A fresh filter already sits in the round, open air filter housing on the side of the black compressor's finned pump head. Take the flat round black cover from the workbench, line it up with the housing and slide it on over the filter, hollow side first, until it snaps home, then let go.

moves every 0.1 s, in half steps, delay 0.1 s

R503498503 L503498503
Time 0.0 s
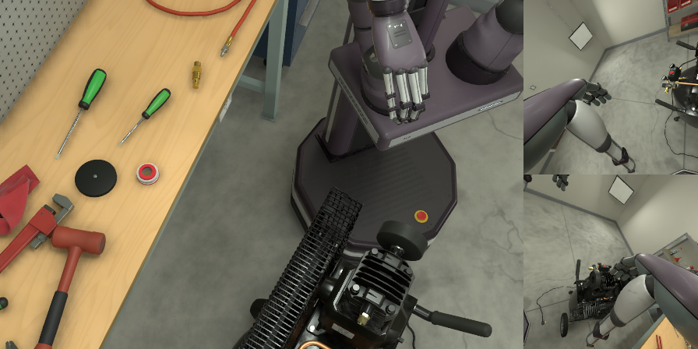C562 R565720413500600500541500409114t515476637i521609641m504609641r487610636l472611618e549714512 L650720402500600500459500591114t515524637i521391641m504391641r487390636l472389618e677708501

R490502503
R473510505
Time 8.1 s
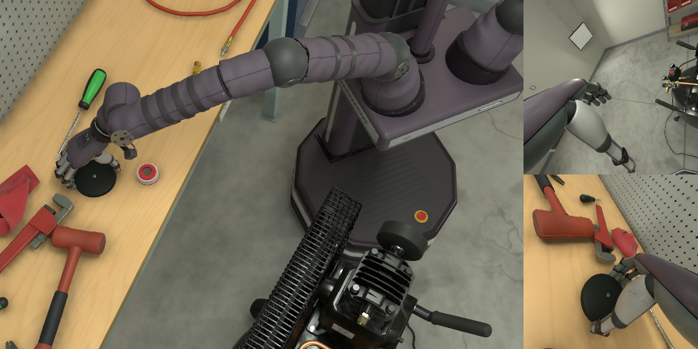C562 R412834425500600500408500460092t515491640i521599641m504598640r487593636l473596621e520747447 L650720402500600500459500591114t515524637i521391641m504391641r487390636l472389618e678708502

R515436493497500503500
R528416487491506508500
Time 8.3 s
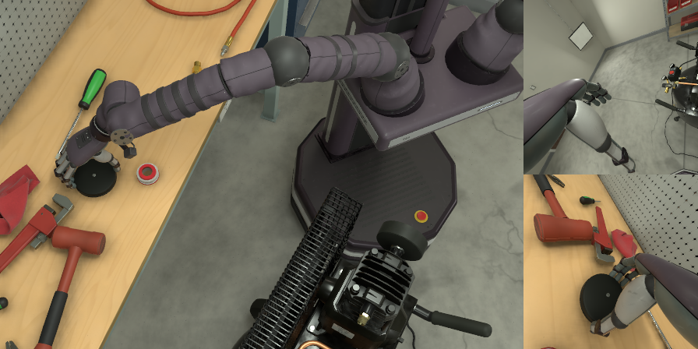C562 R413829425500600500408500460092t516491640i521599641m504598640r487592636l473596621e521745447 L649720402500600500459500591114t515524637i521391641m504391641r487390636l472389618e678708502

R545406479480514514500
R559404471473520520500
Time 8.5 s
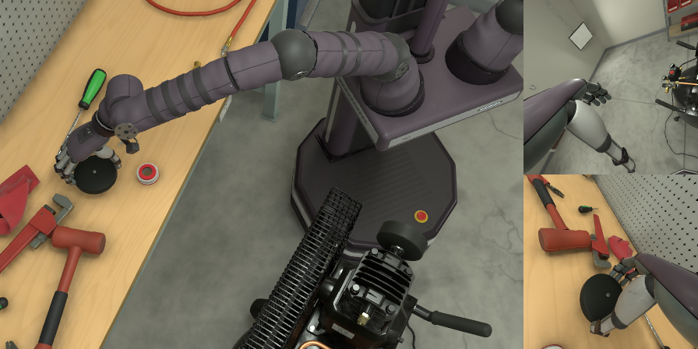C562 R415822423496600495407495463092t516491640i521599641m504598640r487592636l473596621e526738448 L650720402500600500459500591114t515524637i521391641m504391641r487390636l472389618e678708502

R571410470468522524500
R572426474469520523500
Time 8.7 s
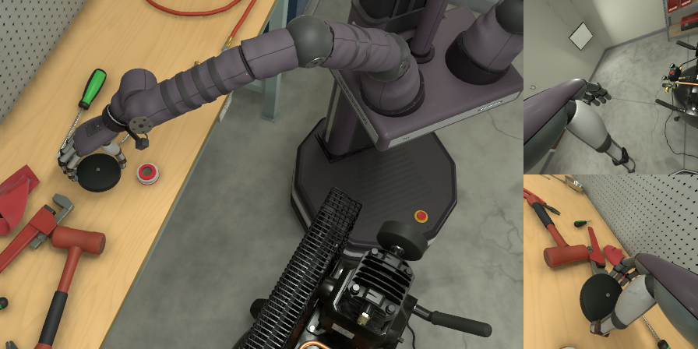C562 R421813419488598487406484470092t516491640i521599641m504598640r487592636l473596621e534729450 L650720402500600500459500591114t515524637i521391641m504391641r487390636l472389618e678708502

R563444479473516517500
R556460482477512514500
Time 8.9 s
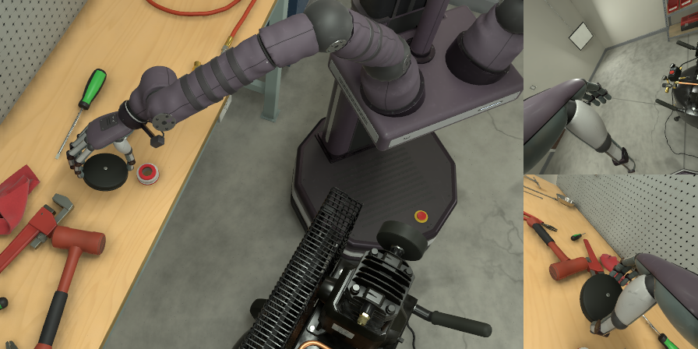C562 R426808417481596479406476477092t516491640i521599641m504598640r487592636l473596621e541723453 L650720402500600500459500591114t515524637i521391641m504391641r487390636l472389618e678708502

R550466485480510514500
R550468485480510514500
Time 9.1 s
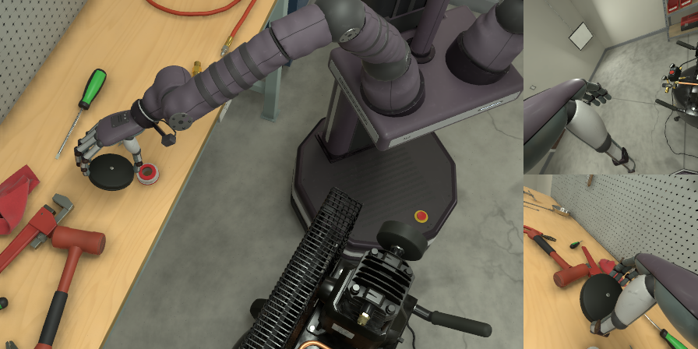C562 R430805415476594474406471481092t516491640i521599641m504598640r487592636l473596621e546719455 L650720402500600500459500591114t515524637i521391641m504391641r487390636l472389618e677708501

R548470486482510512500
R550472485481508511500
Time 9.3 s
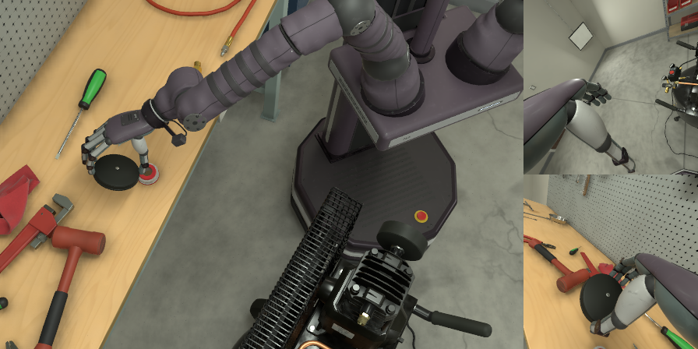C562 R434802414471591469407466486092t516491640i521599641m504598640r487592636l473596621e550717456 L650720402500600500459500591114t515524637i521391641m504391641r487390636l472389618e677708501

R548474486482508512500
R549474488482508512500e541480512
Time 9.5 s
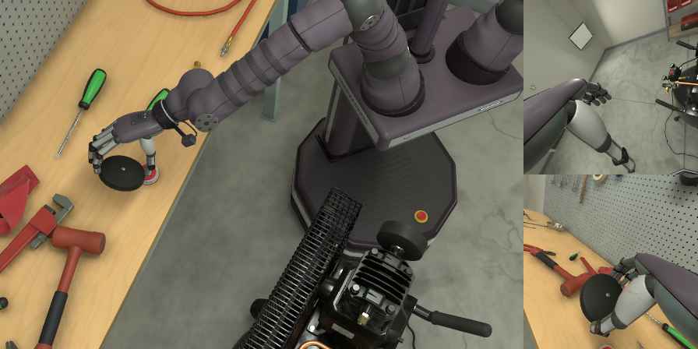C562 R437800412467588465408462491092t516491640i521599641m504598640r487592636l473596621e553715458 L650720402500600500459500591114t515524637i521391641m504391641r487390636l472389618e677708501

R552476488482508512500e548484499
R554476487481508511500t499534500r501497500e552488488
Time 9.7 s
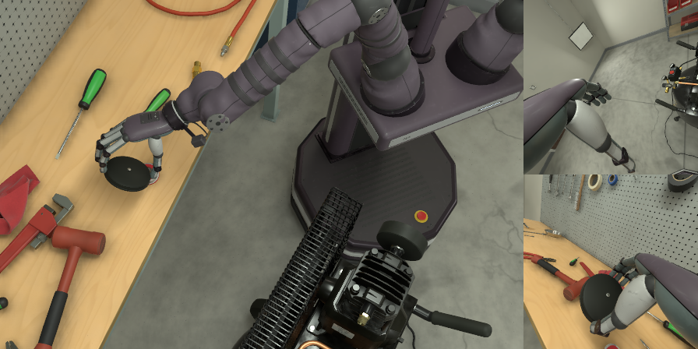C562 R441798411463584461409458495092t516491640i521599641m504598640r487592636l473596621e557713458 L650720402500600500459500591114t515524637i521391641m504391641r487390636l472389618e677708501

R555474485479508512500e559490480
R570472484474510516500
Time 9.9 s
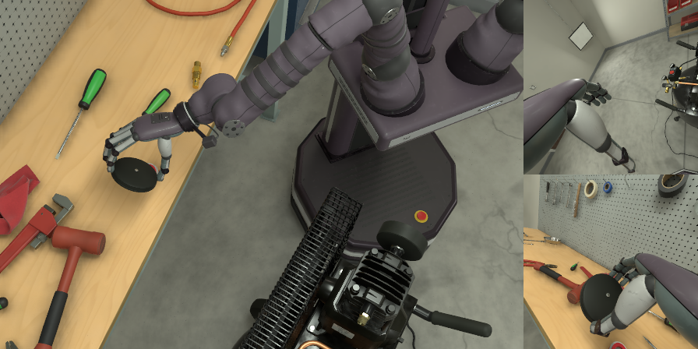C562 R446796409459581457411455500092t515491640i521599641m504598640r488593636l473596621e562712457 L650720402500600500459500591114t515524637i521391641m504391641r487390636l472389618e677708501

R587468480468512518500
R604464479464512522500
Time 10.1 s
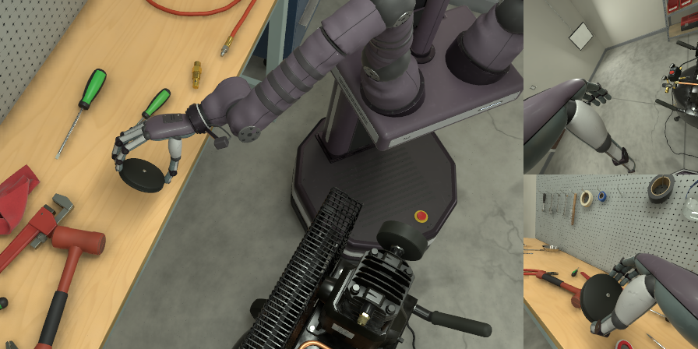C562 R452793407453574452413450507092t515491640i521599641m504598640r488593636l473596621e569712454 L650720402500600500459500591114t515524637i521391641m504391641r487390636l472389618e677708501

R611464481459512523500
R617466481459510523500
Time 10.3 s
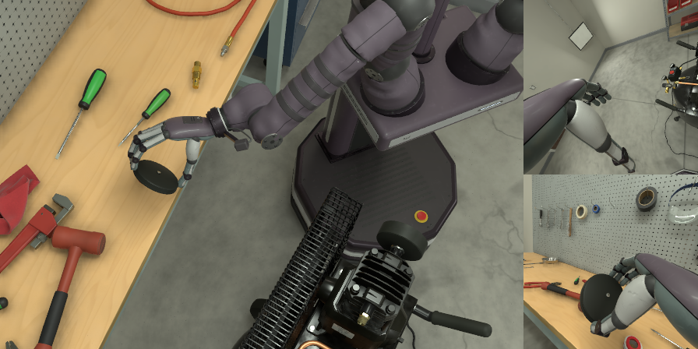C562 R461790405447565446418446516092t515491640i521599641m504598640r488593636l473596621e578711452 L650720402500600500459500591114t515524637i521391641m504391641r487390636l472389618e677708501

R620470481459508523500
R625474482458508522500e576504497
